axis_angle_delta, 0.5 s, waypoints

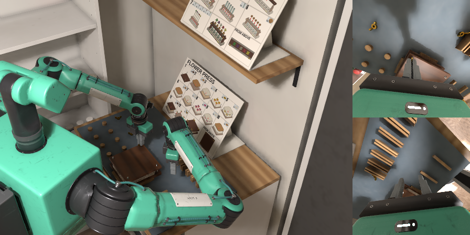R 566 -95 126, 0 0 -100, -91 -40 0, 41. L 629 134 86, 0 0 -100, -5 -100 0, 2. Base. Camera -385 -789 1366, 62 45 -64, 59 -81 0

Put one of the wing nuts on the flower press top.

right position: 0.0 0.0 0.0
left position: -0.1 -0.1 -0.1; rotation: 0.00 0.00 -1.00 63.8; gripper: 0.0
